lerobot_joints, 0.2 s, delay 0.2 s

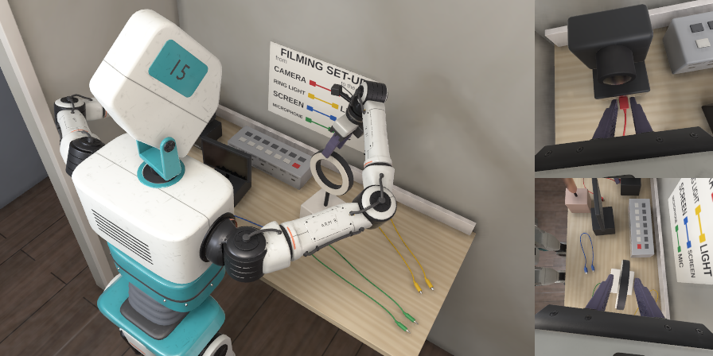R joints 89 35 -66 71 -85 97 -42, 574 -175 1103, 6 33 -94, 98 -18 0, 48. L joints 62 63 -79 82 -110 51 22, 575 428 835, 40 -1 -92, -3 -100 0, 29. Torso joints 407. Base. Camera -405 -581 2049, 58 38 -72, 56 -82 2
{"right_j1.pos": 89.5, "right_j2.pos": 34.5, "right_j3.pos": -66.1, "right_j4.pos": 70.6, "right_j5.pos": -84.7, "right_j6.pos": 97.4, "right_j7.pos": -41.8, "right_grip.pos": 37, "left_j1.pos": 61.6, "left_j2.pos": 62.6, "left_j3.pos": -79.1, "left_j4.pos": 81.5, "left_j5.pos": -109.8, "left_j6.pos": 51.5, "left_j7.pos": 21.8, "left_grip.pos": 22, "t1.pos": 407.2, "forward.pos": 0.0, "left.pos": 0.0, "turn_left.pos": 0.0}

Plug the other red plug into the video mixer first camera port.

{"right_j1.pos": 89.4, "right_j2.pos": 34.5, "right_j3.pos": -66.1, "right_j4.pos": 70.5, "right_j5.pos": -84.7, "right_j6.pos": 97.4, "right_j7.pos": -41.8, "right_grip.pos": 37, "left_j1.pos": 64.9, "left_j2.pos": 66.0, "left_j3.pos": -77.1, "left_j4.pos": 86.8, "left_j5.pos": -108.5, "left_j6.pos": 57.1, "left_j7.pos": 22.3, "left_grip.pos": 22, "t1.pos": 407.2, "forward.pos": 0.0, "left.pos": 0.0, "turn_left.pos": 0.0}
